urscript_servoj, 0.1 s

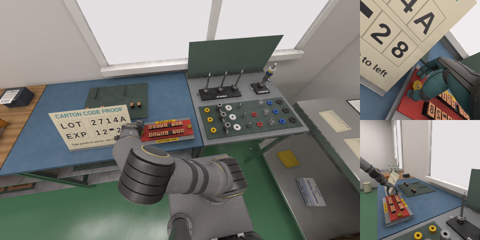R joints -94 45 -46 111 -11 19 79, 385 314 45, 0 0 -100, 99 -11 0, 41, tips 13 12 104, 18 66 105, 4 66 105. Torso joints 588. Base. Head -9 57. Camera 8 149 707, 53 -8 -84, -15 -99 0
servoj([-1.6406, 0.7802, -0.7945, 1.9365, -0.1984, 0.3398, 1.3714])
rq_move(126)
set_thumb([0.013, 0.012, 0.104])
set_index([0.018, 0.066, 0.105])
set_middle([0.004, 0.066, 0.105])
set_torso([0.588])
set_base([0.000, 0.000, 0.0000])
set_head([-0.1488, 1.0023])

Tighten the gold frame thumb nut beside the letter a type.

servoj([-1.6500, 0.7521, -0.7985, 1.9835, -0.2278, 0.2811, 1.3376])
rq_move(155)
set_thumb([0.012, 0.017, 0.104])
set_index([0.018, 0.061, 0.105])
set_middle([0.004, 0.061, 0.105])
set_base([0.000, 0.000, -0.0001])
